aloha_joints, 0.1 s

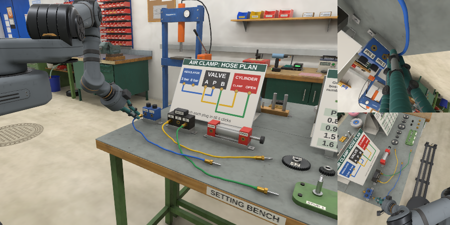R joints 45 -83 73 123 54 -70 121, 587 35 907, 73 -4 -68, -68 3 -73, 9. Torso joints 914. Camera -158 -671 1283, 77 54 -34, 57 -82 0
[0.784, -1.453, 1.273, 2.145, 0.934, -1.220, 2.110, 0.07, 0.914]

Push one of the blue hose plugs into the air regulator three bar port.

[0.776, -1.432, 1.270, 2.132, 0.922, -1.206, 2.091, 0.00, 0.914]
